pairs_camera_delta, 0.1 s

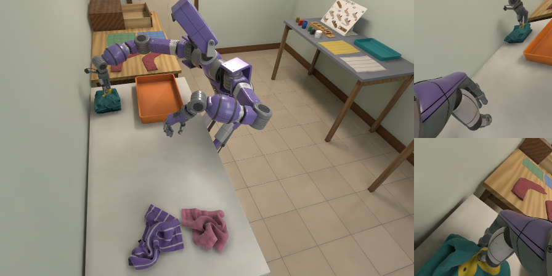R -671 -311 1627, 6 88 47, -33 -43 84, 0, tips 9 32 124, 21 45 124, 3 50 127, -13 48 122. L -148 -31 1161, -5 70 71, 100 8 -1, 21, tips 15 -29 124, 21 -65 125, 4 -65 125, -13 -65 122. Base. Camera 1034, 5 -70 -71

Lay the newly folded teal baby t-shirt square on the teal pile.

R: position x=+0 y=+0 z=+0 grip=+1 thumb thumb_x=+7 thumb_y=+9 thumb_z=-2 index index_x=+0 index_y=+9 index_z=+1 middle middle_x=+1 middle_y=+10 middle_z=+0 ring ring_x=-1 ring_y=+14 ring_z=+1 | L: position x=+0 y=+0 z=+0 grip=-1 thumb thumb_x=+0 thumb_y=+0 thumb_z=+0 index index_x=+0 index_y=-1 index_z=+0 middle middle_x=+0 middle_y=+0 middle_z=+0 ring ring_x=+0 ring_y=+0 ring_z=+0 | base forward=+0 left=+0 turn_left=+0.0
